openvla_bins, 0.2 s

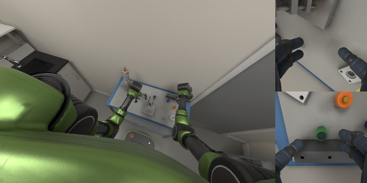R 428 96 904, 0 49 87, -97 -23 12, 58, tips 0 -39 145, 12 37 146, -12 36 146. L 45 65 897, 52 39 76, -85 16 50, 57, tips 0 38 145, 12 -37 147, -12 -37 147. Base. Camera 910, 0 -49 -87

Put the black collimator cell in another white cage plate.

128 128 128 128 128 128 117 128 128 128 128 128 128 128 128 128 138 116 136 120 110 83 117 128 128 128 128 128 128 128 128 128 128 128 128
